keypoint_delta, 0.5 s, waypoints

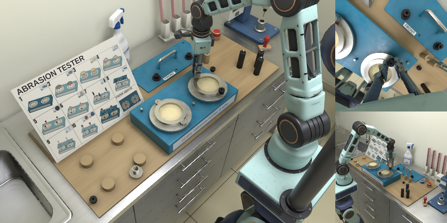R 126 861 945, -1 100 0, -14 0 99, 22. Base. Camera 1002, 1 76 65, 100 -1 0

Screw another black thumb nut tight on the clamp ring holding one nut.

R499500501463501521540501476 B500500500
